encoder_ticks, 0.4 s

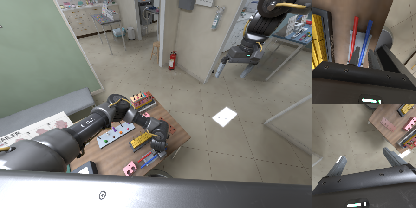R joints 126 34 -121 87 -84 30 136, 560 -337 1315, 0 0 -100, 0 100 0, 110. L joints 64 -6 -119 94 -66 -28 -41, 306 -4 862, 0 0 -100, -79 -61 0, 25. Torso joints 931. Base. Camera 125 3 1620, 62 3 -78, 4 -100 0
3485,2434,676,3034,1096,2387,3599,110,2774,1980,693,3120,1299,1732,1576,25,931,0,0,2048

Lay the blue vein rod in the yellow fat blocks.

3485,2435,676,3034,1096,2387,3599,110,2769,1979,689,3114,1305,1729,1570,25,931,0,0,2048
